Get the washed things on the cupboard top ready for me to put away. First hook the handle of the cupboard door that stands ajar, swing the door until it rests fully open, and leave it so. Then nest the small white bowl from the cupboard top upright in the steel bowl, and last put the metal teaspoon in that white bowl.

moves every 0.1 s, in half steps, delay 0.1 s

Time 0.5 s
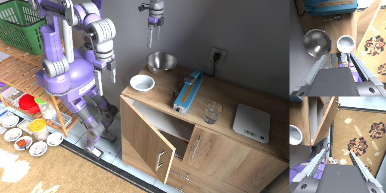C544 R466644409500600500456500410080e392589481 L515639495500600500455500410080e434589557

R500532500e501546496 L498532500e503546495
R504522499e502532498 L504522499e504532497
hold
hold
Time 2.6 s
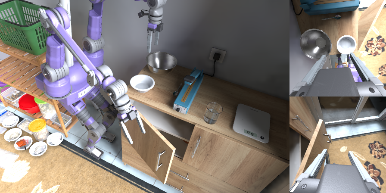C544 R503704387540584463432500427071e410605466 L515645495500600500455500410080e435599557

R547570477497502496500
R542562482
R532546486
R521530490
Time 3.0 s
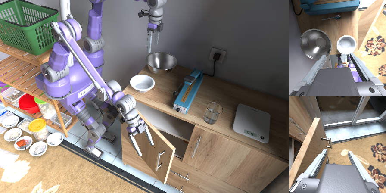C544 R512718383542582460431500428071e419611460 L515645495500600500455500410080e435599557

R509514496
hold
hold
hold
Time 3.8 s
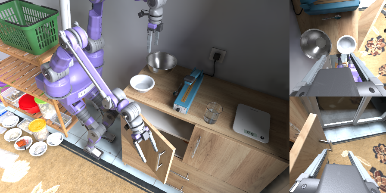C544 R518726380541582461431500428071e425617456 L515645495500600500455500410080e435599557

R527548479
R525544479
R519538480
R511530484
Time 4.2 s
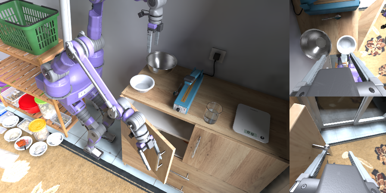C544 R523736375541582461431500428071e432625450 L515645495500600500455500410080e435599557

R493516483500504500500
R472506479500508500500
R444500471500516500500
R425500465500522500500
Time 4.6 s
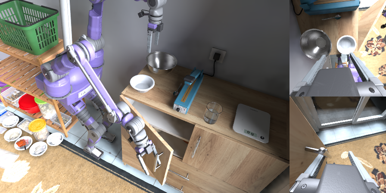C544 R520739371540582459428500431071e433628448 L515645495500600500455500410080e435599557

R404500460500528500500
R388500463500532500500
R379498469500536502500
R376498477502538502500
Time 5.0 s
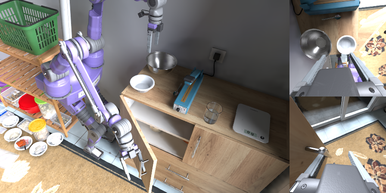C544 R497739362530582451414500449071e427624447 L515645495500600500455500410080e435599557

R376498486502538502500
R375498492502540502500
R376498502502540502500
R376498510504538501500
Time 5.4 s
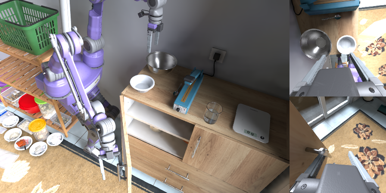C544 R470739359514583446403500476071e420618448 L515645495500600500455500410080e435599557

R375498518504538501500
R377500526502540502500
R380500534502538502500
R381498542504538501500
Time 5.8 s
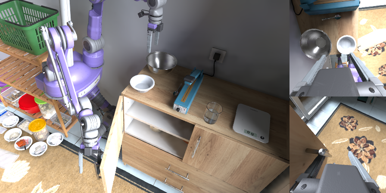C544 R442738364497584446400501506071e413613450 L515645495500600500455500410080e435599557

R385498551504540501500
R391498558502540500500
R397498561502536500500
R406498564504534501500
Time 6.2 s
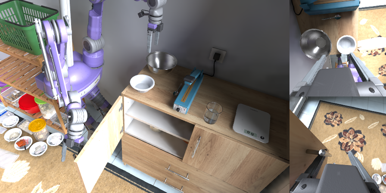C544 R417738376483585451406501535071e407608455 L515645495500600500455500410080e435599557

R418498563504532501500
R430498561502530500500
R441500557502526500500
R450500552502522500500
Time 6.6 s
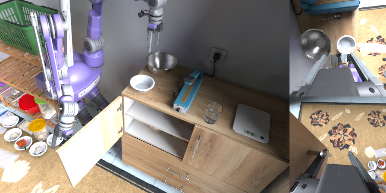C544 R399738389472586458417500556071e402605460 L515645495500600500455500410080e435599557

R459500544500518500500
R466500539500516502500
R475500529500512502500
R482500522500508500500
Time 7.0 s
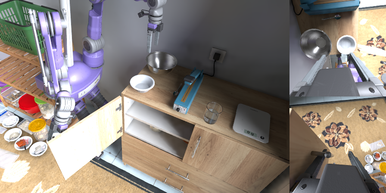C544 R390737399466586462426500567071e400603463 L515645495500600500455500410080e435599557

R487500517502506500500
R488500514502504500500
R490500514500504500500
R490500514500504500500
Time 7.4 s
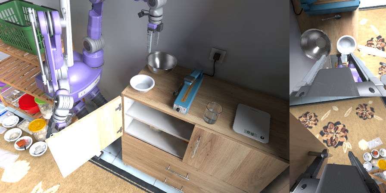C544 R387737403465587464428500569071e400603464 L515645495500600500455500410080e435599557

hold
R495500507500502500500
hold
R495500507500500500497
